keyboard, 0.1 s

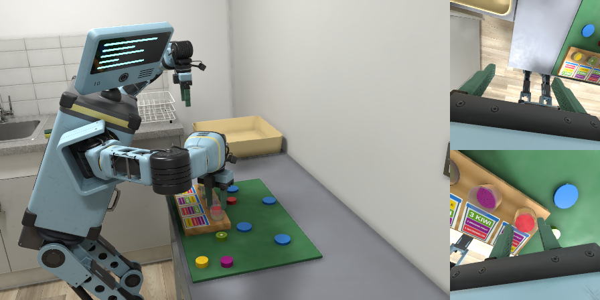R -53 629 1170, 0 100 0, 86 0 -51, 43. L -180 390 1637, 0 100 0, 25 0 -97, 100. Base. Camera 717, -1 35 94, 100 4 0

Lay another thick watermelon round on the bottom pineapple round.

R> z7
